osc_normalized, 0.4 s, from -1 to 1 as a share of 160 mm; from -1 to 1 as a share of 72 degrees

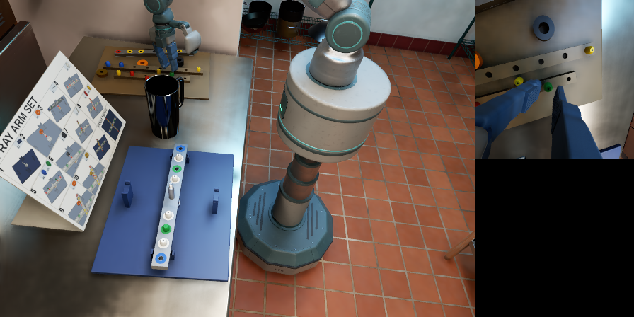R 594 -60 966, -17 6 -98, -93 33 19, 25. Base. Camera 266 1017 1777, 2 -65 -76, -98 -15 10

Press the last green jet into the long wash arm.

[-0.006, 0.017, -0.142, 0.000, 0.000, 0.000, 0.44, 0.000, 0.000, 0.000]
